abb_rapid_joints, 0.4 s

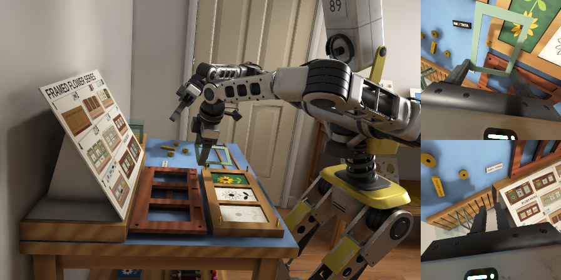R joints 119 75 -115 111 -92 52 -129, 508 -311 153, 59 24 -77, 11 92 37, 20. L joints 108 4 -112 75 -57 56 -128, 474 -100 98, 2 -36 -93, 16 92 -36, 84. Torso joints 287. Base. Camera 783 739 403, -36 -89 -28, -93 34 10
T_ROB_R: MoveAbsJ [118.7,75.2,-114.5,110.9,-92.2,52.2,-128.8], vmax, fine, tool0;
T_ROB_R: g_MoveTo 20.1;
T_ROB_L: MoveAbsJ [108.0,3.6,-111.8,75.2,-57.3,56.3,-127.5], vmax, fine, tool0;
T_ROB_L: g_MoveTo 84.2;
Set_torso [287.0];
Set_base [0.0,0.0,0.0];

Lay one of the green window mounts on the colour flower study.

T_ROB_R: MoveAbsJ [118.6,65.4,-120.5,95.4,-98.3,54.6,-135.0], vmax, fine, tool0;
T_ROB_L: MoveAbsJ [114.9,-1.3,-117.2,82.7,-61.4,61.4,-119.9], vmax, fine, tool0;
T_ROB_L: g_MoveTo 78.3;
Set_torso [285.2];
Set_base [0.1,0.0,0.0];
